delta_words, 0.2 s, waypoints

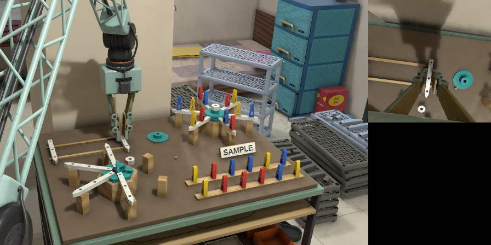R -179 719 1333, 0 100 0, 93 0 38, 13. Base. Camera 1538, 2 45 89, 100 -5 0

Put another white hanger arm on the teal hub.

R up 5 ccw 1 close 13 B500500500
